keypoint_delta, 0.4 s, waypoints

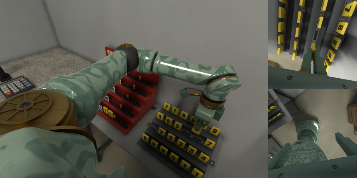R 286 126 -78, 0 100 0, 56 0 -83, 110. L 245 417 303, 0 100 1, 63 -1 78, 7. Base. Head 56 38. Camera 553, 0 62 78, 100 0 0

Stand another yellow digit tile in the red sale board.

R499500500501500501501500501 L362489547494500493503499504 B500500500 E500500
